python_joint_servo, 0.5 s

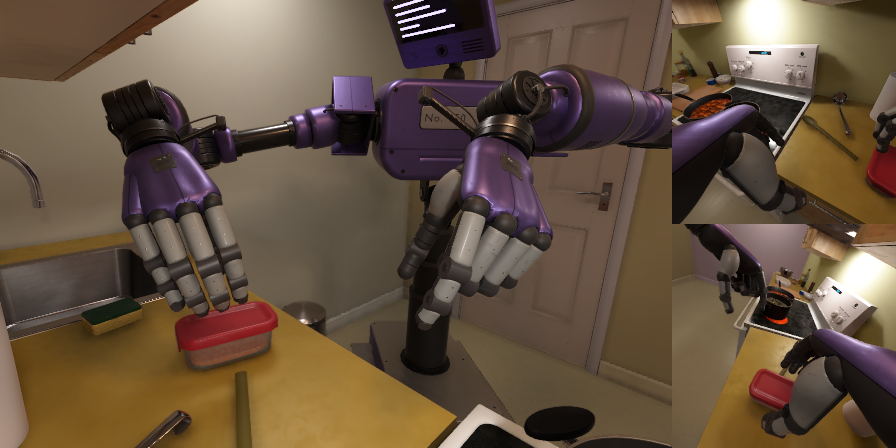R joints 48 73 -32 91 100 -66 -11, 748 -627 970, -6 25 -97, 92 40 5, 114, tips 26 12 218, 37 151 219, 7 152 219, -22 153 213, -48 157 191. L joints 94 -5 -88 67 61 -56 86, 859 -325 1000, -7 -47 -88, -100 7 4, 76, tips 26 -12 218, 26 -152 220, 11 -76 130, -17 -70 116, -37 -68 104. Torso joints 416. Camera 1325 -475 1206, -97 6 -24, 6 100 1
right.servo_j([0.830, 1.282, -0.556, 1.591, 1.748, -1.160, -0.197])
right.gripper.move(0.114)
right.move_thumb(0.026, 0.012, 0.218)
right.move_index(0.037, 0.151, 0.219)
right.move_middle(0.007, 0.152, 0.219)
right.move_ring(-0.022, 0.153, 0.213)
right.move_little(-0.048, 0.157, 0.191)
left.servo_j([1.637, -0.085, -1.541, 1.162, 1.069, -0.981, 1.496])
left.gripper.move(0.076)
left.move_thumb(0.026, -0.012, 0.218)
left.move_index(0.026, -0.152, 0.220)
left.move_middle(0.011, -0.076, 0.130)
left.move_ring(-0.017, -0.070, 0.116)
left.move_little(-0.037, -0.068, 0.104)
torso.move(0.416)

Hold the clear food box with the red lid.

right.servo_j([0.880, 1.185, -0.566, 1.467, 1.725, -1.204, -0.283])
right.move_index(0.037, 0.152, 0.219)
right.move_little(-0.048, 0.156, 0.191)
left.servo_j([1.591, -0.148, -1.533, 1.028, 1.013, -0.874, 1.503])
left.move_little(-0.037, -0.069, 0.105)
torso.move(0.417)
